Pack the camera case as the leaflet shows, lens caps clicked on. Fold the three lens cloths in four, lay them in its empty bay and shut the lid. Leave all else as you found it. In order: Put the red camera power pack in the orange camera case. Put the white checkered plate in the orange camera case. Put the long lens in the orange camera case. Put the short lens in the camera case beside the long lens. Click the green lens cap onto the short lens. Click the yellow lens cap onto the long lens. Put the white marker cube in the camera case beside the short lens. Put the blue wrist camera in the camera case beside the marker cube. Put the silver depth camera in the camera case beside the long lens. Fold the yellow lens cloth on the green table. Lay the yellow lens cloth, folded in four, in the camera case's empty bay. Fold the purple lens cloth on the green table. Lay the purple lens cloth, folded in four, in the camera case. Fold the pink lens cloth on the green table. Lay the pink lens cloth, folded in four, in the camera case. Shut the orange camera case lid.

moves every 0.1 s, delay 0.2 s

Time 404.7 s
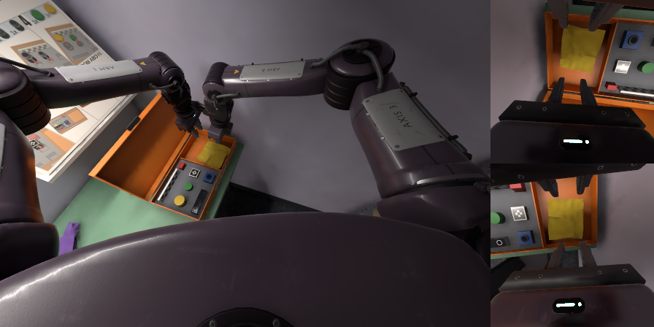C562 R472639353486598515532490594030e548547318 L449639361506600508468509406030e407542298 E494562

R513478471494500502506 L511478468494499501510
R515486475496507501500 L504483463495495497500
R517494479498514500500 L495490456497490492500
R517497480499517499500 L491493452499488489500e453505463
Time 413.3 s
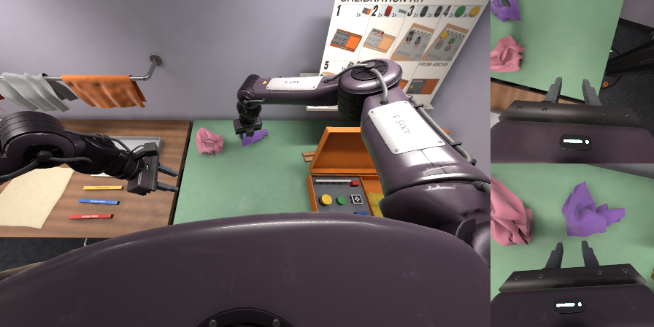C562 R500656370495598519597499526036e558555318 L444622298543590507517500401040e367547236 E494562

R502504501500500501497
R502512504500499501497
R502518507
R502520508500498500500
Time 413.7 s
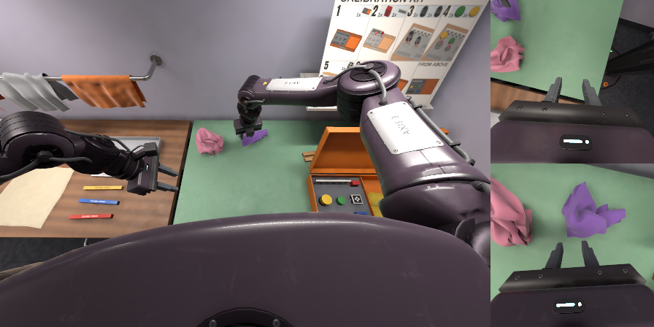C562 R500658370495598519597500526036e558555318 L444622298543590508517500401040e367547237 E494562

R501520508
R502519508501498500500
R502521506
R502526504
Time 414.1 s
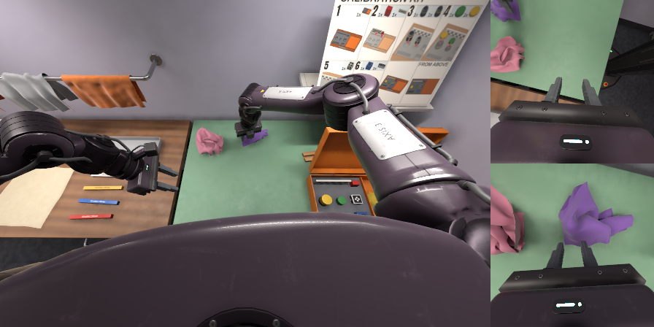C562 R500667374494598519596500528033e554561317 L444622298543590507517500401040e367547236 E494562

R501521502500500501500
R501509500
hold
R501499498
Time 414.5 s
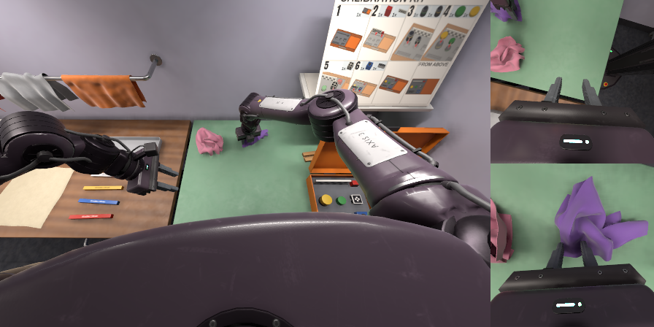C562 R501676376494598519596501529033e548568316 L444622298543590507517500401040e367547236 E494562

hold
hold
R501500499
R501501499
R501502498
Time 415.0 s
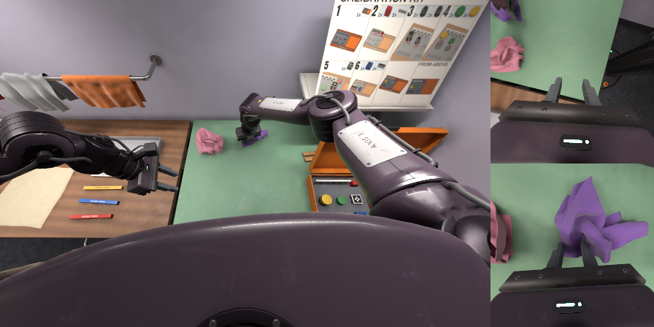C562 R500676377494598519596501529033e548569316 L444622298543590507517500401040e367547236 E494562

R501502498
R502502499
R502503499
R501502498500500500491
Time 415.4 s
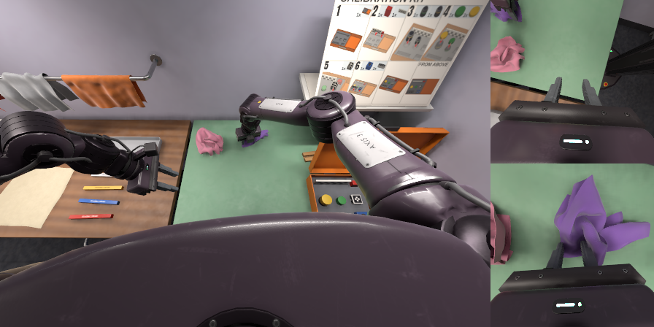C562 R500677377494598519596501529033e548569315 L444622298543590508517500401040e367547237 E494562

hold
R502502499500500500490
hold
R501502498500500500503
